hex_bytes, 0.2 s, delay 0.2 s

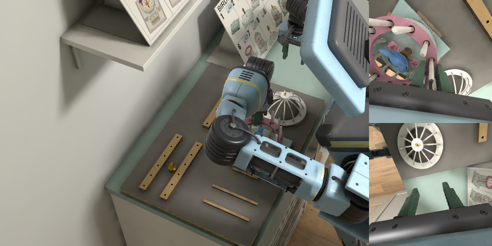R 283 1217 1273, 0 100 0, -88 0 48, 52. L 144 1280 1075, 0 100 -1, -2 1 100, 22. Base. Camera 2196, -5 77 64, 100 6 0

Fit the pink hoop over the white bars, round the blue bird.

80080080080080080087E7FC8007F1800800800FFF800800800
